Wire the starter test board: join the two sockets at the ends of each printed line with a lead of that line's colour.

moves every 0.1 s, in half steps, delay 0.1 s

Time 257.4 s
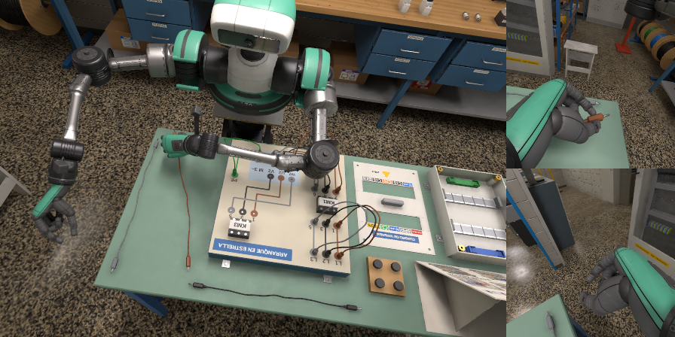C557 R387692320540571442417500444009t515529624i515563625m506544575r490540566l479539560e381660448 L444701413489570571599500515001t516465624i516442625m507456564r490458557l478458552e557678374

L507518521498508500500e498500502
hold
L500500500500500500500
hold
hold
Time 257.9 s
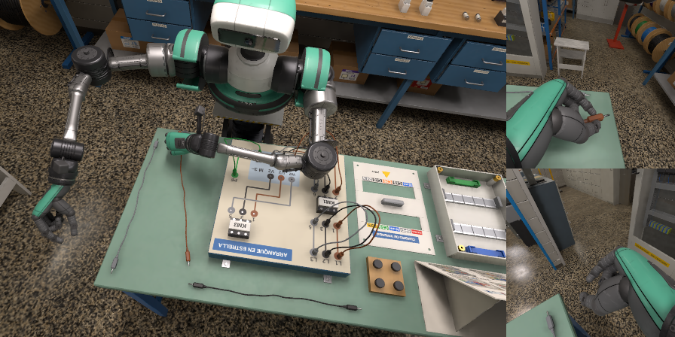C557 R387692320540571442417500444009t515529624i515563625m506544575r490540566l479539560e381659448 L446705417493571570599500511001t516465624i516442625m507456564r490458557l478458552e557678374

R524500499500504500500 L500500500
R553502499500506500500
R589506498502512500500
R609508498502518500500
R629508499504526501500
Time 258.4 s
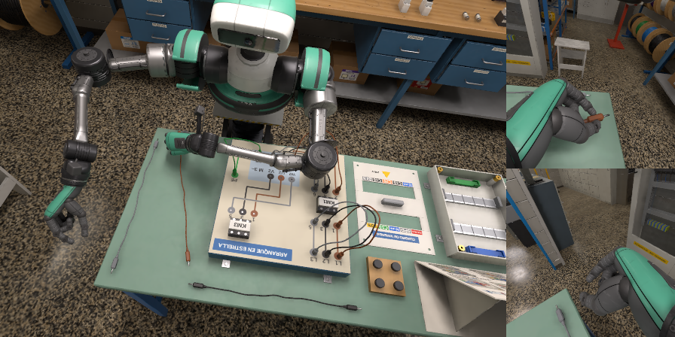C557 R399693320536571440414500449009t515529624i515564625m506544575r490540566l479539560e382660443 L445705417493571570599500511001t516465624i516442625m507456564r490458557l478458552e557678374

R637510498504530503500e531494415
R642514497504532503500e546492397
R642516497504532503500e564494385
R644520497506532503500e583498380
R642522497506530501500
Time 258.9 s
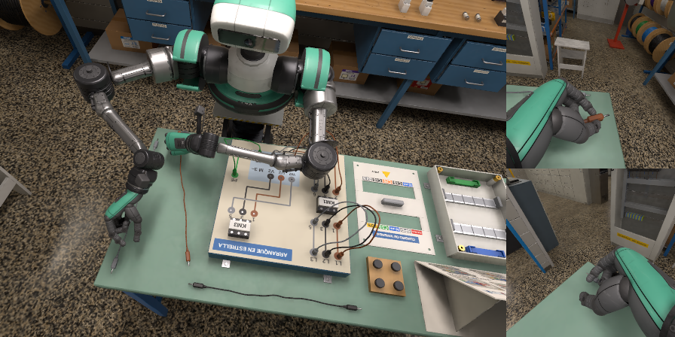C557 R433697319518573435404500473009t515529624i515564625m506544575r490540566l479539560e395658418 L445705417493571570599500511001t516465624i516442625m507456564r490458557l478458552e557678374

R630528497504526501500
R615532499502522500500
R591532500502514502500e587500441
R569532499502508500500e566492460
R540530499500504500500
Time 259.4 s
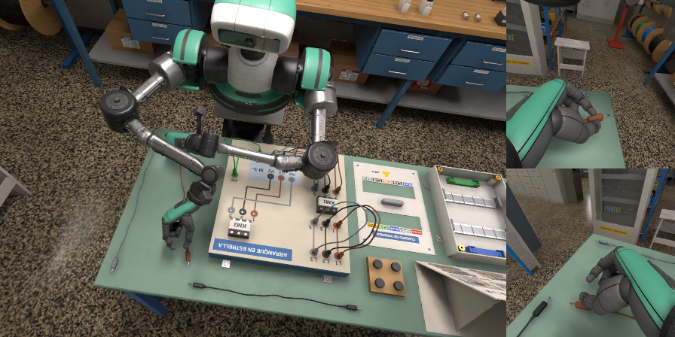C557 R462704318505575434400500492009t515529624i515564625m506544575r490540566l479539560e417659398 L446705417493571570599500511001t516465624i516442625m507456564r490458557l478458552e557678374

R524532501
R508520499
Lt501495499i500505499m500500501r500500501l501501501
hold
hold
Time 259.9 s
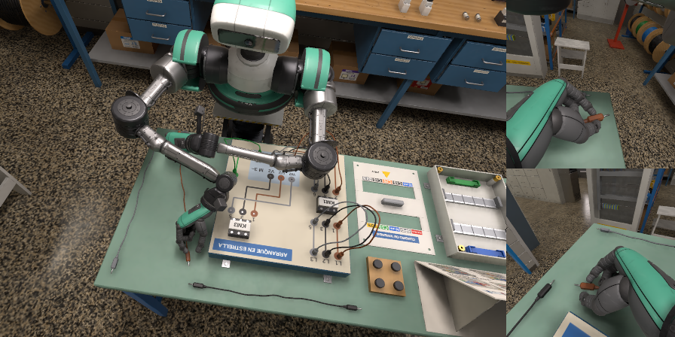C557 R466710317504575434400500493009t515529624i515564625m506544575r490540566l479539560e420661397 L445705417493571570599500511001t516465624i516442625m507456565r490458558l478459552e557678374

R490510499494500499500 Lt502494498i501507498
R480520495490502499500
R480526495490502499500
R488522496494502501500
R496520499
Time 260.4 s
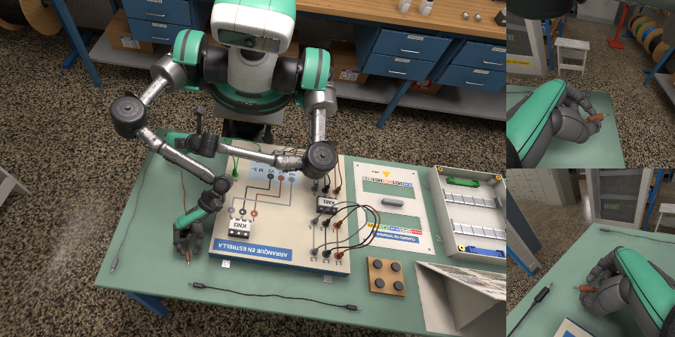C557 R463713316504571430400500494009t515529624i515564625m506544575r490540566l479539560e419664398 L445705417493571570599500511001t517465624i516442625m507456565r490458558l479459553e557678374

R500516500
hold
Lt500494498
hold
hold
